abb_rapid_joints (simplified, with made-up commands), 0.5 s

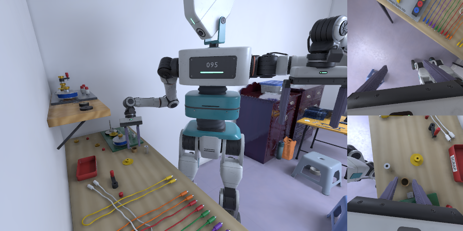R joints -44 5 58 125 62 -91 110, 154 -434 40, 35 21 -91, 52 -86 0, 51. L joints 99 72 -79 123 -76 105 -127, 349 311 319, 0 0 -100, 0 -100 0, 128. Torso joints 389. Base. Camera 935 51 515, -91 -27 -32, -28 96 -3
T_ROB_R: MoveAbsJ [-43.6,4.9,58.2,125.2,61.7,-91.3,110.5], v10, fine, tool0;
T_ROB_R: g_MoveTo 50.8;
T_ROB_L: MoveAbsJ [99.2,72.3,-78.8,123.4,-76.3,105.0,-126.8], v10, fine, tool0;
T_ROB_L: g_MoveTo 128.0;
Set_torso [388.8];
Set_base [0.0,0.0,0.0];

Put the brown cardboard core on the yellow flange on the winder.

T_ROB_R: MoveAbsJ [-42.3,4.2,55.5,123.0,59.1,-89.1,109.3], v50, fine, tool0;
T_ROB_R: g_MoveTo 30.9;
